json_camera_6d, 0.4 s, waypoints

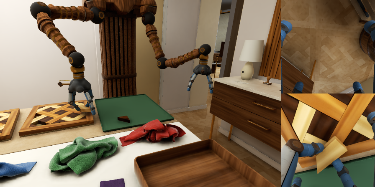R -351 81 965, -1 95 33, 66 -24 71, 34, tips 0 -27 178, 116 0 177, 0 27 178, -117 0 176. L 461 -48 1243, -1 95 32, -90 13 -41, 195, tips 0 110 179, 110 0 179, 0 -110 179, -110 0 179. Base. Camera 466, 1 -95 -32
{"right": {"position": [-0.351, 0.081, 0.965], "rotation": [-0.755, -0.218, 0.619, 0.656, -0.242, 0.715], "gripper": 0.034, "thumb": [0.000, -0.027, 0.178], "index": [0.116, 0.000, 0.177], "middle": [0.000, 0.027, 0.178], "ring": [-0.117, 0.000, 0.176]}, "left": {"position": [0.461, -0.048, 1.243], "rotation": [0.430, 0.295, -0.854, -0.903, 0.131, -0.409], "gripper": 0.195, "thumb": [0.000, 0.110, 0.179], "index": [0.110, 0.000, 0.179], "middle": [0.000, -0.110, 0.179], "ring": [-0.110, 0.000, 0.179]}, "base": [0.000, 0.000, 0.000]}

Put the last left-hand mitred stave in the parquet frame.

{"right": {"position": [-0.486, 0.106, 0.886], "rotation": [-0.880, -0.165, 0.445, 0.475, -0.277, 0.836], "gripper": 0.019, "thumb": [0.000, -0.016, 0.172], "index": [0.116, 0.000, 0.177], "middle": [0.000, 0.010, 0.171], "ring": [-0.117, 0.000, 0.176]}, "left": {"position": [0.461, -0.048, 1.243], "rotation": [0.430, 0.295, -0.853, -0.903, 0.130, -0.410], "gripper": 0.195, "thumb": [0.000, 0.110, 0.179], "index": [0.110, 0.000, 0.179], "middle": [0.000, -0.110, 0.179], "ring": [-0.110, 0.000, 0.179]}, "base": [0.000, 0.000, 0.000]}
